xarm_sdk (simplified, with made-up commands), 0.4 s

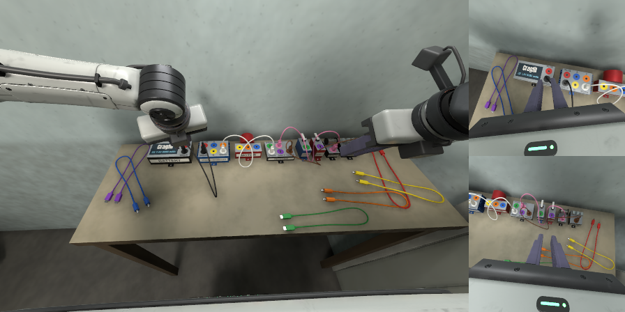R 408 -294 1038, 47 0 -88, 1 -100 0, 21. L 502 136 984, 47 17 -87, 34 -94 0, 21. Base. Head -2 50. Camera 146 -3 1339, 65 -3 -76, -4 -100 0
right.set_servo_cartesian([407.6, -293.8, 1037.6, -179.9, -28.1, 0.3])
right.set_gripper_position(138)
left.set_servo_cartesian([502.3, 135.9, 984.3, -179.7, -30.1, 19.6])
left.set_gripper_position(139)
base.move(0.0, 0.0, 0.0)
head.move(-2.3, 49.8)

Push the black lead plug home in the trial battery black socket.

right.set_servo_cartesian([408.1, -293.7, 1037.4, -179.9, -28.0, 0.3])
left.set_servo_cartesian([522.8, 143.8, 955.4, -179.8, -29.9, 19.6])
base.move(0.1, 0.0, 0.0)
